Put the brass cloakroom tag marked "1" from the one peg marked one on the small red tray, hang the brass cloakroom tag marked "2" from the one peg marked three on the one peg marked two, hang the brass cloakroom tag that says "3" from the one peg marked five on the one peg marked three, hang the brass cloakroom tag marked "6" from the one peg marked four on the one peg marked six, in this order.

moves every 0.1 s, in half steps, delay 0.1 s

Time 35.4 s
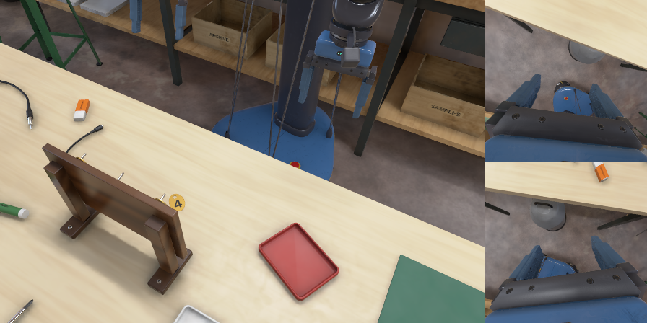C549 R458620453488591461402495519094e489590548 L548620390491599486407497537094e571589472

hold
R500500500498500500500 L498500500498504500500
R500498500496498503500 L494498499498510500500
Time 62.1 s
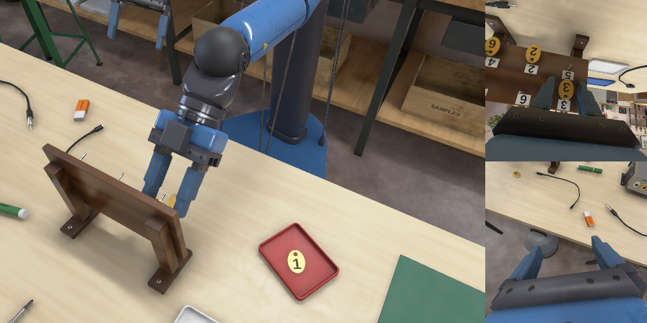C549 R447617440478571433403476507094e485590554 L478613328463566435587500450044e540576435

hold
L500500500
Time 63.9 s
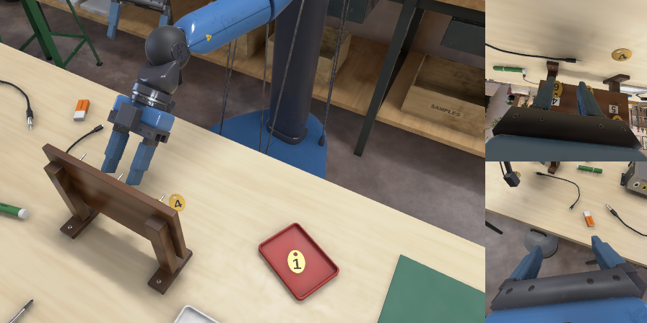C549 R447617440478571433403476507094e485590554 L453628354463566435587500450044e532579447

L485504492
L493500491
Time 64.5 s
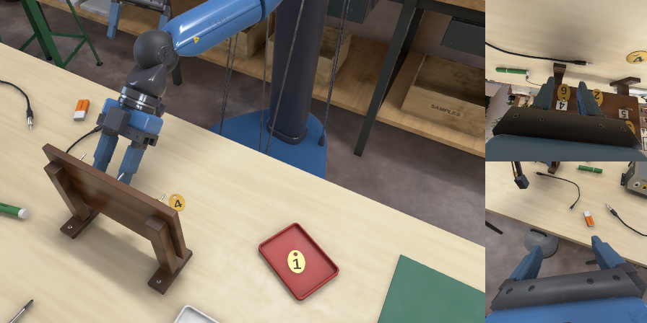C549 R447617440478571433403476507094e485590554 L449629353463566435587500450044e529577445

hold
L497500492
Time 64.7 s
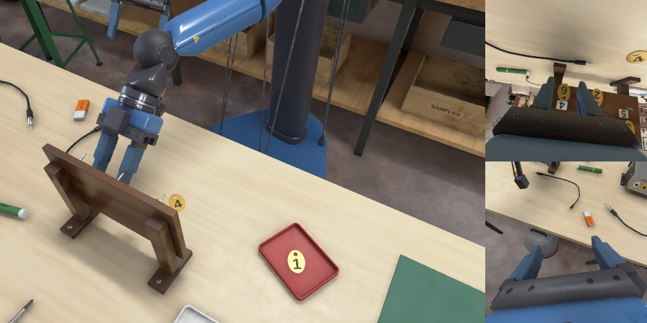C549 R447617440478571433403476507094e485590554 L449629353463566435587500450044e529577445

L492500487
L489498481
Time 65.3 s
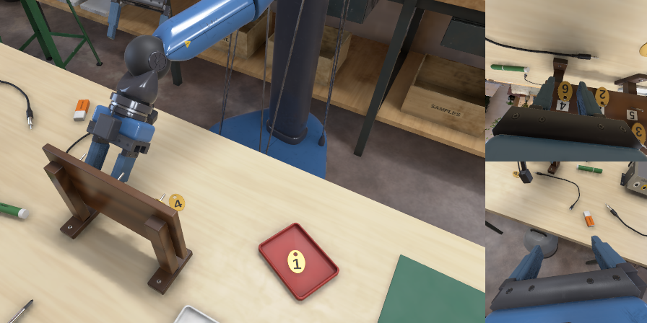C549 R447617440478571433403476507094e485590554 L446629348463566435587500450044e525572440

L497498496
hold
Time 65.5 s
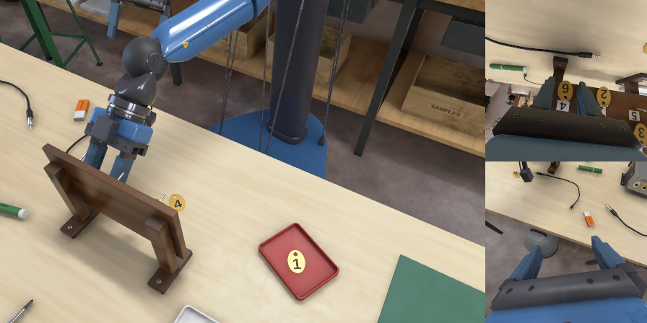C549 R447617440478571433403476507094e485590554 L446629347463566435587500450044e524571439

hold
hold
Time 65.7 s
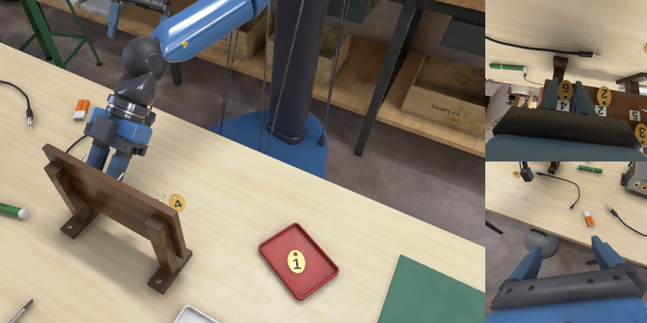C549 R447617440478571433403476507094e485590554 L445629347463566435587500450028e524571439

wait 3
L501498504
L503496506
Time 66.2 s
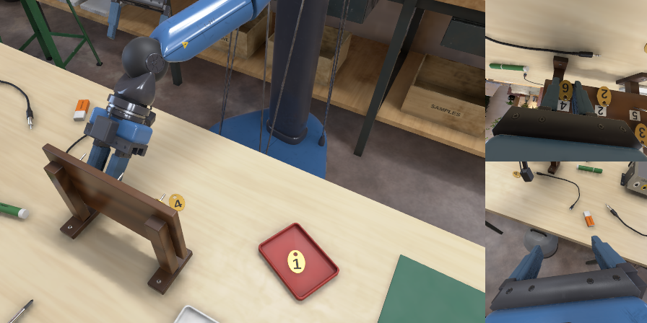C549 R447617440478571433403476507094e485590554 L445629347463566435587500450027e524571439

L506496509
L506496513
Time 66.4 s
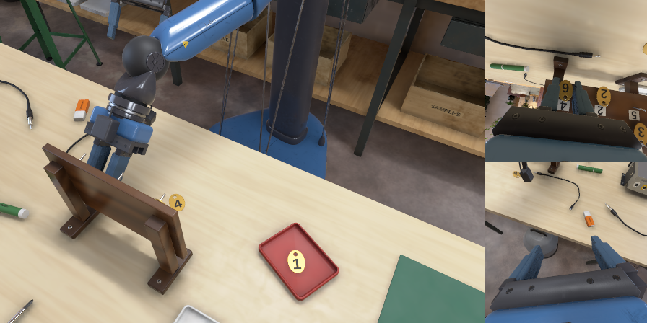C549 R447617440478571433403476507094e485590554 L446629348463566435587500450027e525572440

L509494519
L513494520
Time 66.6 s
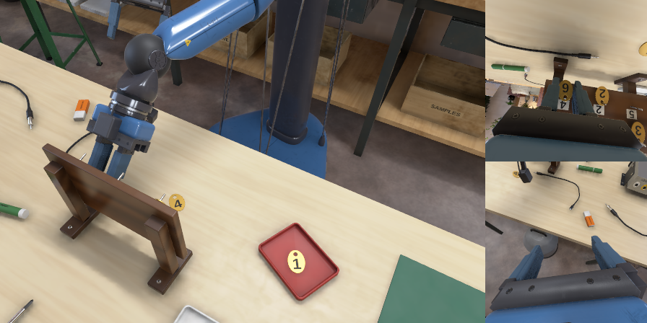C549 R447617440478571433403476507094e485590554 L447628349463566435587500450027e526574442

L521486517
L532478511
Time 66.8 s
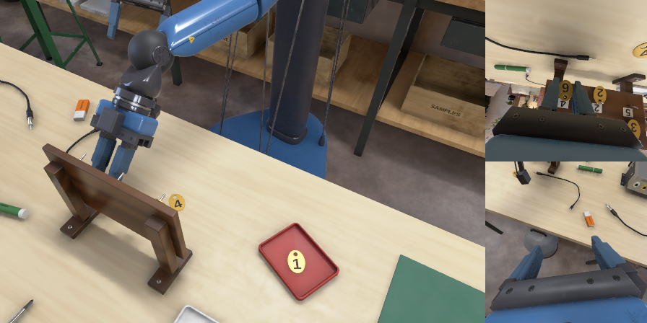C549 R447617440478571433403476507094e485590554 L448628352463566435587500450027e529576444

L545464491
L552454473
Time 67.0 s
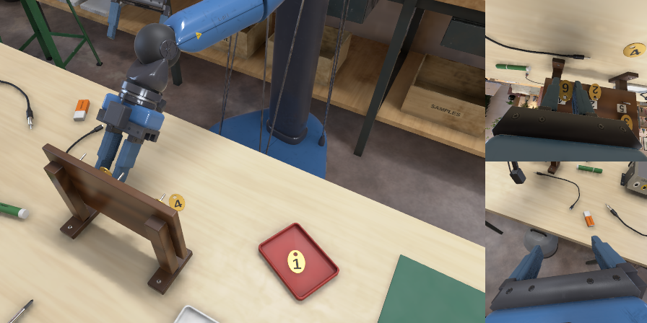C549 R447617440478571433403476507094e485590554 L452625352463566435587500450027e533579446

L552454468
L544462471
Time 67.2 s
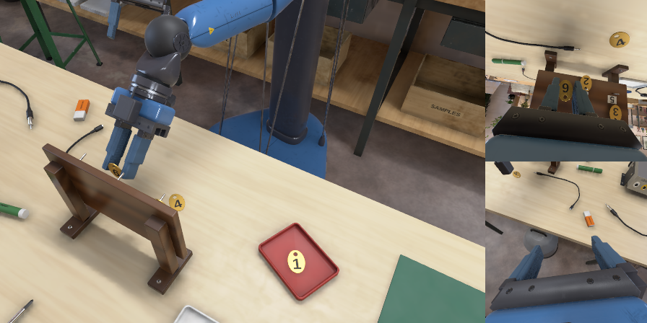C549 R447617440478571433403476507094e485590554 L458619349462566435587500450027e536580445

L532468475
L521476480
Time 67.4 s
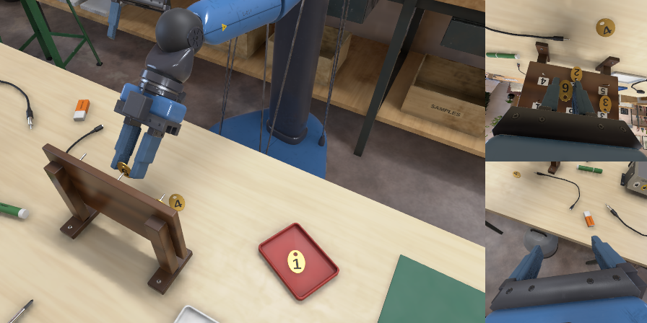C549 R447617440478571433403476507094e485590554 L463615346462566435587500450027e537580445

L509486482
L499492484
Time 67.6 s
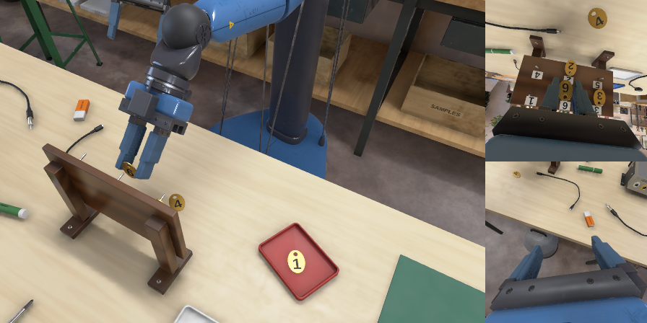C549 R447617440478571433403476507094e485590554 L465614344463566435587500450027e537580444

L496496488
hold
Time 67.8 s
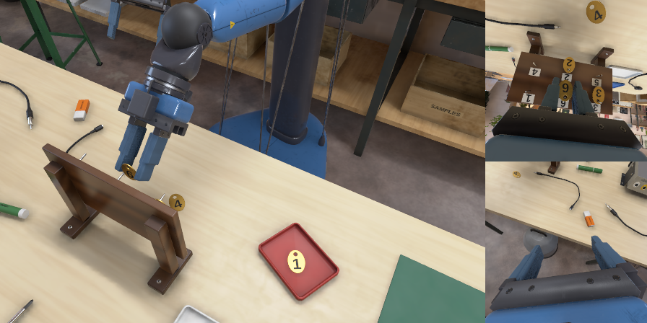C549 R447617440478571433403476507094e485590554 L464613342463566435587500450027e537579443

L500500500
hold
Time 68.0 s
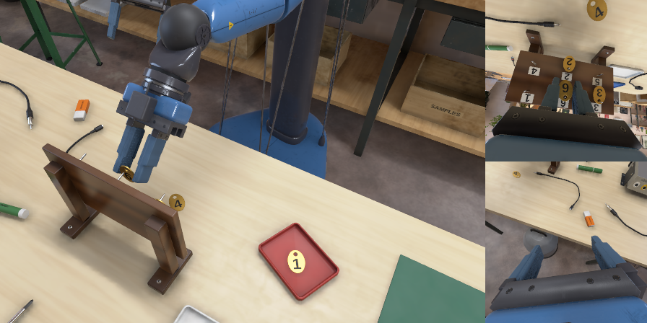C549 R447617440478571433403476507094e485590554 L464613342463566435587500450027e536578442

hold
L499500496
L496500490
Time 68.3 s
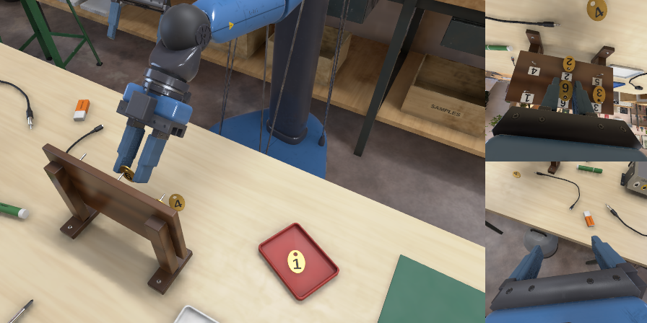C549 R447617440478571433403476507094e485590554 L464613342463566435587500450027e536578442

L494500489
L494500489
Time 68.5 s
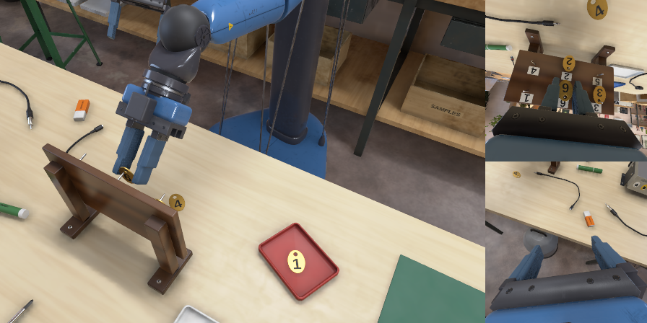C549 R447617440478571433403476507094e485590554 L464613341463566435587500450027e536578441

L494502487
L492502487500500500517
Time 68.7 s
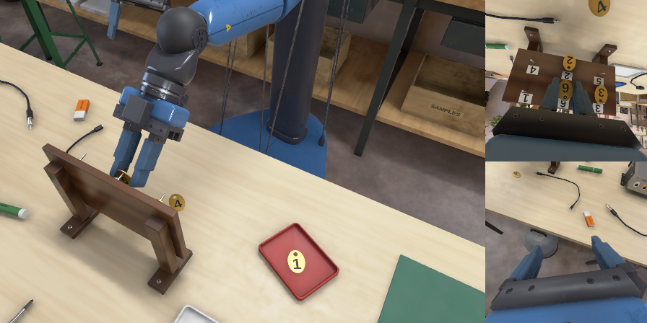C549 R447617440478571433403476507094e485590554 L463613339463566435587500450027e535577440

L494500491
L497502496
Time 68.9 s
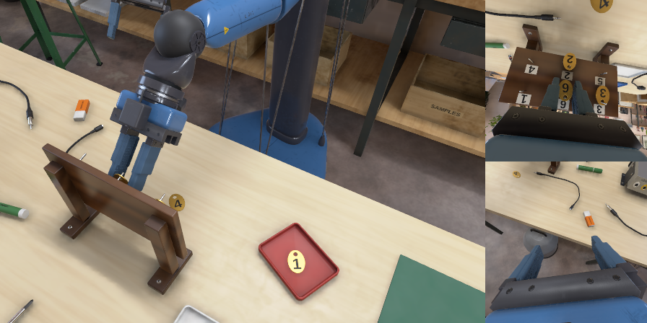C549 R447617440478571433403476507094e485590554 L462613338463566435587500450027e534576439

hold
hold
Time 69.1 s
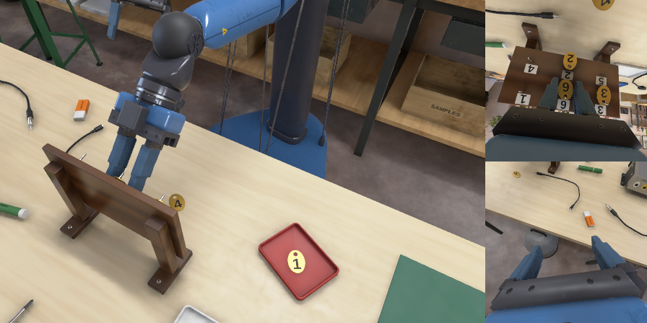C549 R447617440478571433403476507094e485590554 L462613337463566435587500450039e534576438

hold
hold
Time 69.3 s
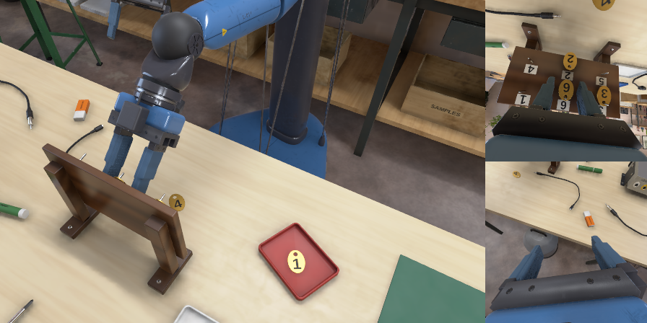C549 R447617440478571433403476507094e485590554 L462614337463566435587500450044e534576438

hold
L503500506
L508500513
L514500522
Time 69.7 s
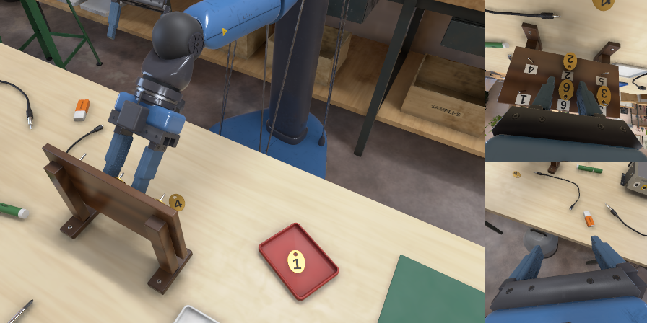C549 R447617440478571433403476507094e485590554 L462614338463566435587500450044e534577440

L517498532500500500540
L523492543500500500540
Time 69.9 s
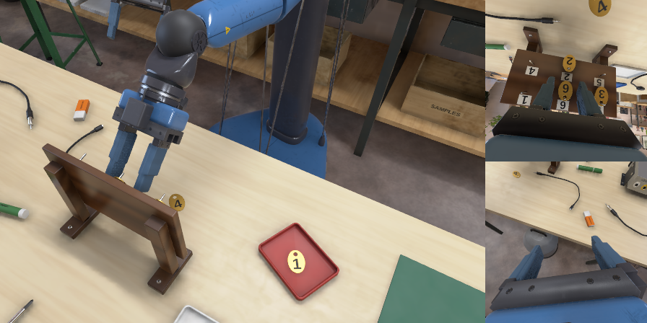C549 R447617440478571433403476507094e485590554 L463614340463566435587500450044e535578441

L530486550500500500540
L530484550500500500540
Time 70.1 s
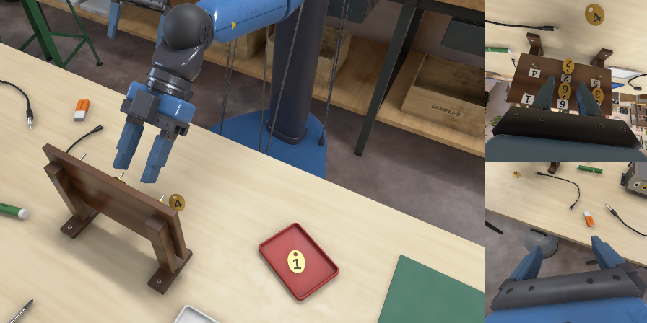C549 R447617440478571433403476507094e485590554 L467613346463566435587500450044e540582447

L526486547500500500540
L517490534500500500533
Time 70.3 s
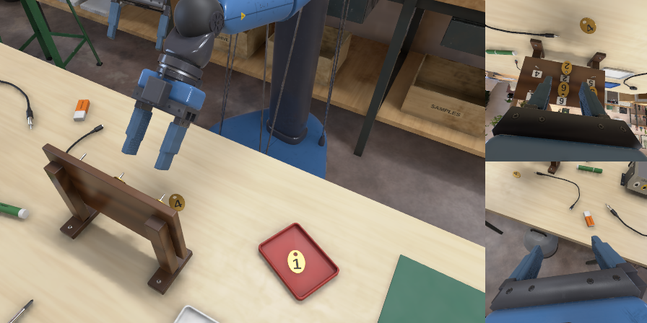C549 R447617440478571433403476507094e485590554 L470611351463566435587500450069e543584452

L509496519
L503498508
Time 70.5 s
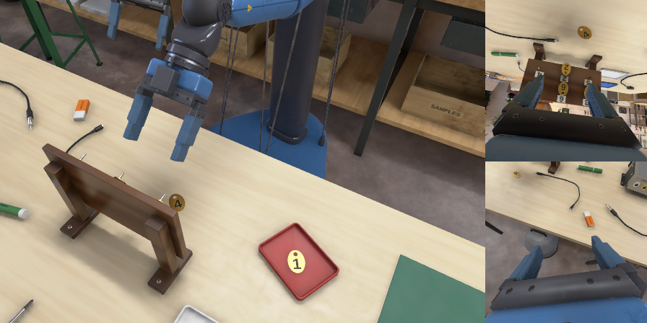C549 R447617440478571433403476507094e485590554 L472610355463566435587500450094e545585454

hold
hold
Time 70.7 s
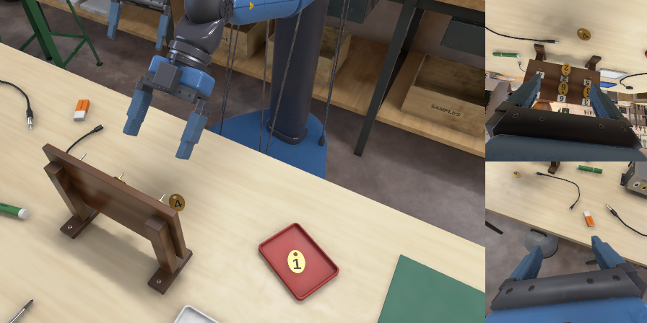C549 R447617440478571433403476507094e485590554 L472610355463566435587500450094e545585454

hold
hold
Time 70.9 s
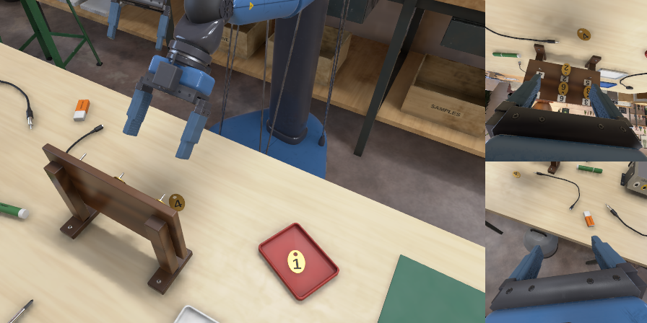C549 R447617440478571433403476507094e485590554 L472610355463566435587500450094e545585454

hold
hold
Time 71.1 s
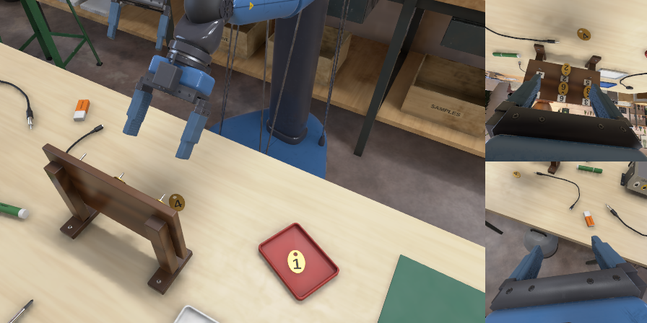C549 R447617440478571433403476507094e485590554 L472610355463566435587500450094e545585454

hold
hold
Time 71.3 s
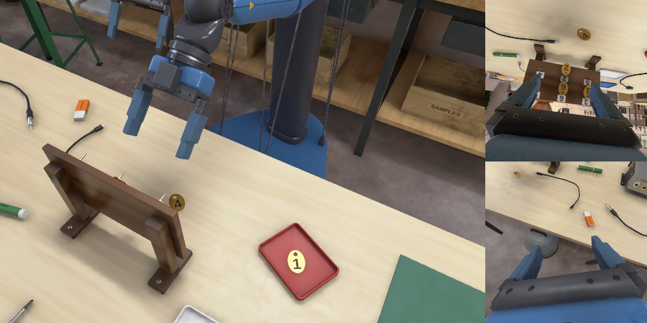C549 R447617440478571433403476507094e485590554 L472610355463566435587500450094e545585454

hold
hold
